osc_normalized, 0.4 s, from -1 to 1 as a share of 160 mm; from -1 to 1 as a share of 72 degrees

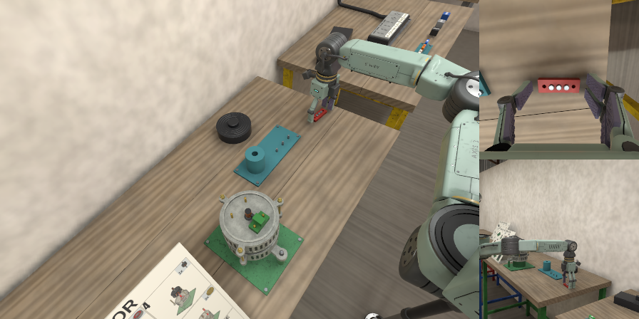R 740 -286 20, 0 0 -100, 9 -100 0, 86. Base. Camera 311 326 700, 53 -31 -79, -61 -79 -10

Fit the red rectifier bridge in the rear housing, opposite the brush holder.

[-0.004, -0.001, -0.004, 0.000, 0.000, 0.000, -0.04, 0.000, 0.000, 0.000]
